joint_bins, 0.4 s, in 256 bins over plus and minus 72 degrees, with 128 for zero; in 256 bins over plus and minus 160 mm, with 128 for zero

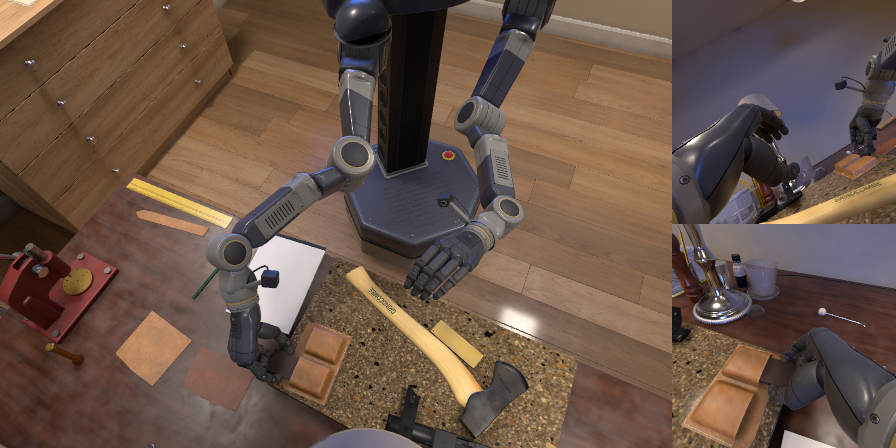R joints 29 84 70 33 -27 -69 -13, 657 -583 797, 37 43 -82, 76 -65 0, 24, tips 17 19 124, 15 71 126, 6 45 63, -10 43 56, -22 42 51. L joints -44 67 38 34 72 -41 -100, 636 -312 903, 40 -83 -38, -17 34 -93, 46, tips 15 -16 124, 21 -77 125, 4 -77 126, -12 -78 122, -28 -80 109. Torso joints 346. Camera 907 -488 1633, -52 10 -85, 31 95 -8

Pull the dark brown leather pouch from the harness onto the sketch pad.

122 129 114 129 114 130 134 108 127 117 128 128 141 128 128 128 132 128 127 131 127 128 130 128 128 128 128 128 128 128 121 128 128 128 128 128 128 128 128 128 128 128 128 128 128 128 128
